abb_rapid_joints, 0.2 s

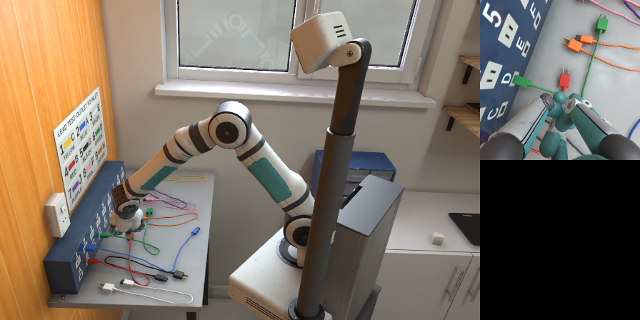R joints -29 33 104 133 -37 62, 636 187 69, 43 -27 -86, -90 -12 -41, 22, tips 0 24 109, -23 9 81, 14 20 147, 4 -8 128, -23 -8 146. Torso joints 672. Base. Camera -285 824 944, 51 -71 -48, -80 -60 5
MoveAbsJ [-28.5,32.9,103.9,132.5,-37.0,62.4], vmax, fine, tool0;
g_MoveTo 21.9;
Set_thumb [0.0,23.6,109.4];
Set_index [-22.5,8.9,81.0];
Set_middle [14.2,19.7,146.5];
Set_ring [4.2,-7.9,128.1];
Set_little [-23.3,-7.8,146.2];
Set_torso [672.2];
Set_base [0.0,0.0,0.0];

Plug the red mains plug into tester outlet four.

MoveAbsJ [-28.4,32.2,104.4,133.9,-37.9,62.7], vmax, fine, tool0;
g_MoveTo 28.6;
Set_thumb [0.0,28.2,100.4];
Set_index [-19.5,6.9,93.6];
Set_middle [14.3,20.1,146.5];
Set_ring [8.8,-11.1,122.2];
Set_little [-23.3,-7.9,146.2];
